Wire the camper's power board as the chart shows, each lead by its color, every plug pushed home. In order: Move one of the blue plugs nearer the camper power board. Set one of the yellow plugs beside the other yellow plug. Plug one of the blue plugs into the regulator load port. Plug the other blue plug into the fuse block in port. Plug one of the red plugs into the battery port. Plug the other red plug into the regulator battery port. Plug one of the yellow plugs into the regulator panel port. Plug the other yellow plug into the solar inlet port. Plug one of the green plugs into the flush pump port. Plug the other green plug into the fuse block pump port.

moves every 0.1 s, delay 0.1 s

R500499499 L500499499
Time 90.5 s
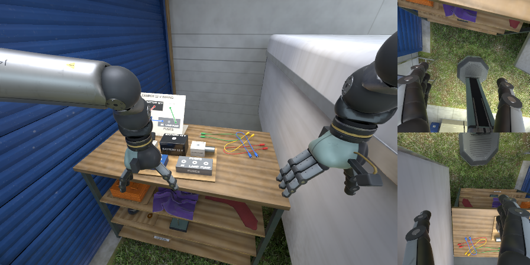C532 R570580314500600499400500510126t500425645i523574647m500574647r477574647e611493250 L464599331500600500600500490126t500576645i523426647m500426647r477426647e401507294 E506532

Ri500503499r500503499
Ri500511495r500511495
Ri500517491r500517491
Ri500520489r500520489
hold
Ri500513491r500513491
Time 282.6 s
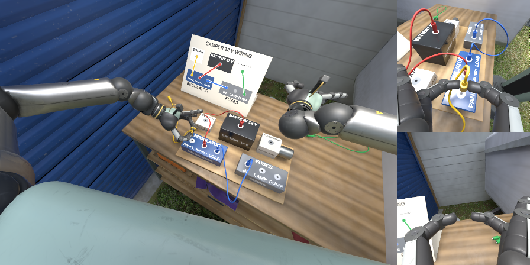C556 R595598361554518582583504444023t500479629i523601631m500520630r477602629e634560268 L495641341580557479474501404008t500514627i523397629m500488630r477397628e384567309 E513556

L502504498
L501501499500499499500
hold
L500499499500500500500
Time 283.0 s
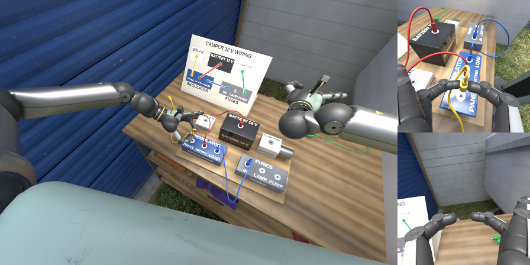C556 R595598361554518582583503444023t500479629i523601631m500520630r477602629e634560268 L495642341581555479474501403008t500514627i523397629m500488630r477397628e384569309 E513556

L500499499
hold
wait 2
L497504500
L496510502
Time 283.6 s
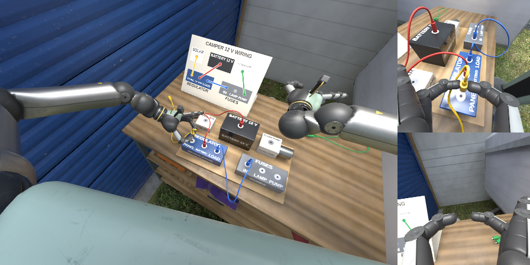C556 R595598361554518582583503444023t500479629i523601631m500520630r477602629e634560268 L495642341580555479474500403008t500514627i523397629m500488630r477397628e384569309 E513556

L497512502499500500500
L499512501
L500511500
L500508498
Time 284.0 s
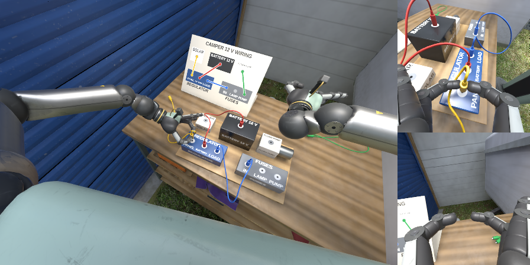C556 R595598361554518582583503444023t500479629i523601631m500520630r477602629e634560268 L494647342580555478474500403008t500514627i523397629m500488630r477397628e386571309 E513556

L499507498
L500507499
L500507499
L499508499
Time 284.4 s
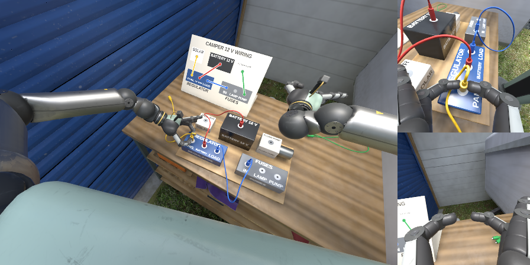C556 R595598361554518582583503444023t500479629i523601631m500520630r477602629e634560268 L494651342581555478474500403008t500514627i523397629m500488630r477397628e386572310 E513556

L498510499
L498511499
L498512499
L499511499
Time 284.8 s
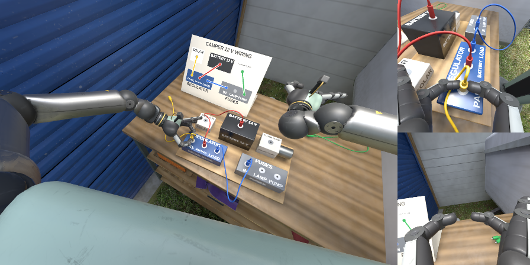C556 R595598361554518582583504444023t500479629i523601631m500520630r477602629e634560268 L494653343581555478474500403008t500514627i523397629m500488630r477397628e387573311 E513556

hold
hold
hold
L498505499500500500500t500504502m500494501r500499499
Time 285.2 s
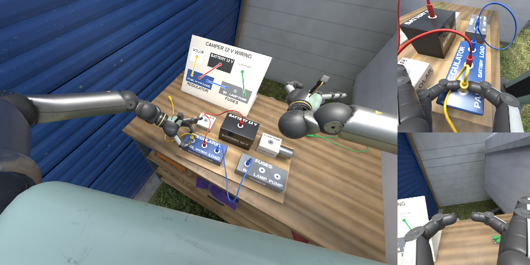C556 R595598362554518582583504444023t500479629i523601631m500520630r477602629e634560269 L494653343581555478474501404008t500514627i523397629m500488629r477397628e387574311 E513556

L499500498t500508503m500490501
L499499498t500510503m500488501r500501501
L498497499t500509503m500490501r500499500
L489495502t500503501m500493501e498493500
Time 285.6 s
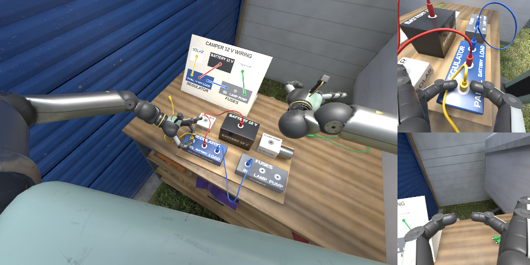C556 R595598361554518582583503444023t500479629i523601631m500520630r477602629e634560267 L494653342581555479474501404026t500522630i523397629m500479630r477396628e387573309 E513556

L479492505t500499500r500502502
L468489512498500499500t500498499m500500501r500502502
L461487518t500498499m500504500r500502502
L459486527503501501500
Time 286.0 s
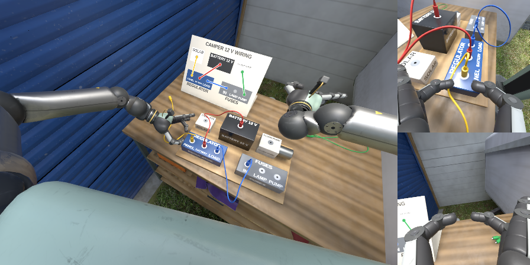C556 R595598361554518582583503444023t500479629i523601631m500520630r477602629e634560268 L481649347581554478474499403028t500522629i523397629m500476631r477397629e383569307 E513556

L462487533510502504500m500504499
L470490535516503508500
L479493533520504511500e503481507
L485495531522505512500
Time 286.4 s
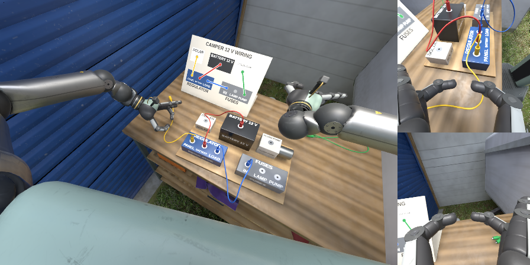C556 R595598361554518582583503444023t500479629i523601631m500520630r477602629e634560268 L467645362574566488469517406023t500521629i523397629m500480630r477397629e382562308 E513556

L488495530522505512500
L488496530522505513500
L488496530522505514500
L489498529520505514500
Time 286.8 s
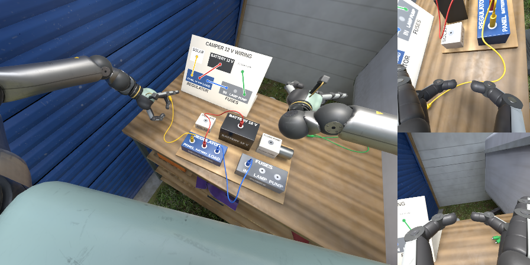C556 R595598361554518582583503444023t500479629i523601631m500520630r477602629e634560268 L461644377559580506456539419023t500521629i523397629m500480630r477397629e383556309 E513556

L490499529519505514500
L492501529519505516500
L494503529518505517500e515492513
L496507528516505517500
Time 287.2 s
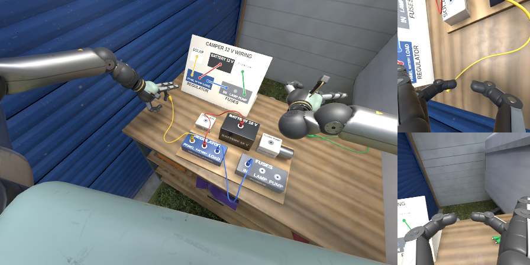C556 R595598361554518582583503444023t500479629i523601631m500520630r477602629e634560268 L457644388544587523442547433023t500521629i523397629m500480630r477397629e385554312 E513556

L498509529516505518500
L500512527515504519500
L503514526513503519500
L505518525511503519500
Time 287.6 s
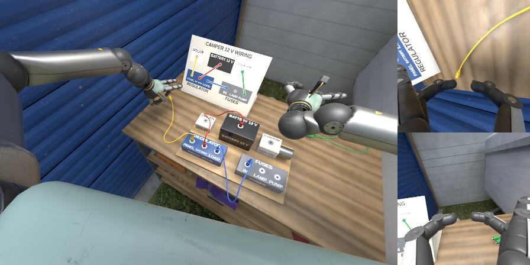C556 R595598361554518582583503444023t500479629i523601631m500520630r477602629e634560268 L455650403518589542424540449023t500521629i523397629m500480630r477397629e397554321 E513556

L507520525511503519500
L507519523510502518500e544510520
L506517521509501517500e546509518
L505514516507501514500e539510513
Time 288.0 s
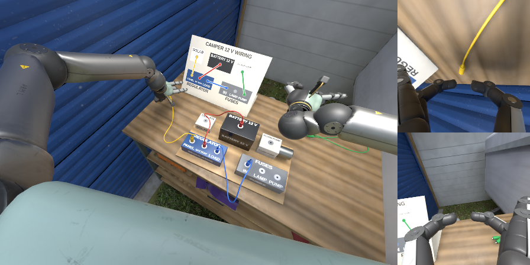C556 R595599361554518582583503444023t500479629i523601631m500520630r477602629e634560268 L457658415496584554413524457023t500521629i523397629m500480630r477397629e414557330 E513556

L504511511505501510500
L502506505
hold
hold
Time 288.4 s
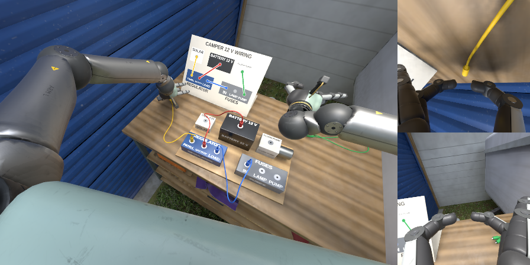C556 R595598361554518582583504444023t500479629i523601631m500520630r477602629e633560267 L458661418489581558411518459023t500521629i523397629m500480630r477397629e421560331 E513556

L499499498500500501500
hold
hold
L499503504500501499500
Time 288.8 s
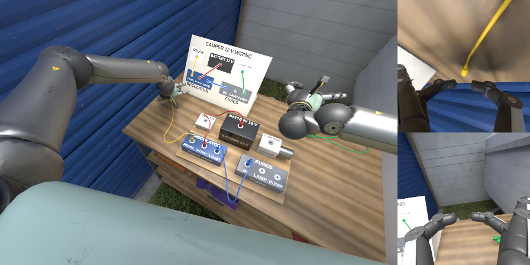C556 R595598361554518582583503444023t500479629i523601631m500520630r477602629e634560268 L458661418488581558411517459023t500521629i523397629m500480630r477397629e422560332 E513556

L498507509500502499500
L498511507500502500500
L500513504
L500513500
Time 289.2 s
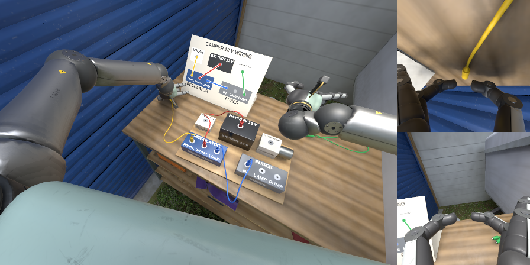C556 R595598361554518582583503444023t500479629i523601631m500520630r477602629e634560268 L457666422490581558410517461023t500521629i523397629m500480630r477397629e424563332 E513556

L500510499
L500508499
L500506499
L500504499500501499500
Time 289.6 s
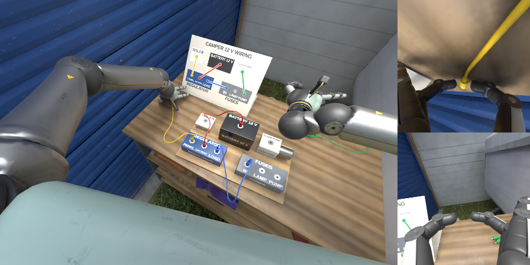C556 R595598361554518582583504444023t500479629i523601631m500520630r477602629e634560268 L457670422490581558410517461023t500521628i523397629m500480630r477397629e426566332 E513556

hold
Lt500501502
hold
Lm500501500
L501502498t500498501m500505500
Lt500497501
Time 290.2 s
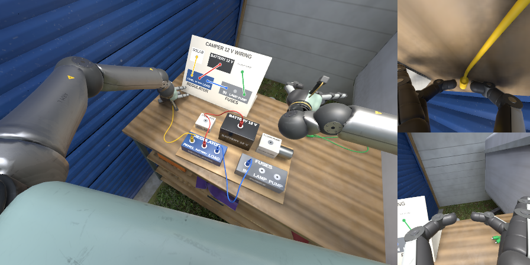C556 R595598361554518582583504444023t500479629i523601631m500520630r477602629e634560268 L457670422490581558409517461022t500520628i523397629m500480630r477397629e425566332 E513556

Lm500505500
L501501499t500497501m500505500
Lm500505500
Lt500497501m500505500
